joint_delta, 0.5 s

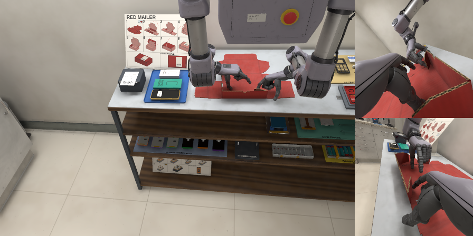R joints -18 -6 99 38 -78 -55, 244 -91 25, -32 24 -91, 60 80 0, 51, tips 15 2 124, 25 92 125, 5 43 74, -11 40 66, -27 38 59. L joints -7 -4 85 62 -83 -99, 304 37 40, 1 -48 -88, -4 88 -48, 59, tips 15 3 123, 25 -97 126, 5 -43 75, -11 -40 66, -27 -38 60. Torso joints 673. Base. Camera -864 128 987, 69 15 -71, 12 -99 -9

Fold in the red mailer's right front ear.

R508520500518496508501t500500500i500500501m500500500r500500500l500500500 L514506452534505458513t492513497i500500500m500500500r500499499l500500500 T499 B500500500
